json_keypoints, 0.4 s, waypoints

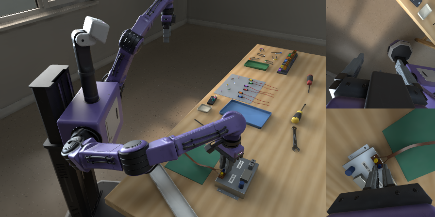R 612 -211 53, 0 0 -100, -68 74 0, 15. L 333 483 309, 0 0 -100, 0 -100 0, 94. Base. Camera 461 -931 796, -9 82 -56, 99 10 -2
{"right": {"points": [612.2, -211.5, 172.8, 624.0, -224.3, 52.8, 600.0, -198.2, 52.9]}, "left": {"points": [332.9, 483.3, 428.6, 332.9, 426.3, 308.6, 332.9, 540.3, 308.6]}, "base": [0.0, 0.0, 0.000]}

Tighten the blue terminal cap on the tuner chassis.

{"right": {"points": [603.7, -208.4, 173.5, 621.2, -205.1, 53.5, 586.3, -211.4, 53.5]}, "left": {"points": [332.7, 483.1, 428.7, 332.8, 426.2, 308.7, 332.8, 540.2, 308.7]}, "base": [0.3, 0.0, 0.000]}
